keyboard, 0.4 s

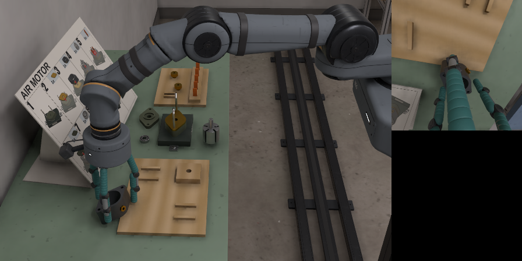R -206 852 871, -2 100 -6, 80 -1 -60, 83. Base. Camera 874, -1 60 80, 100 2 0

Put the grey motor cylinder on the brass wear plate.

> r1 x27
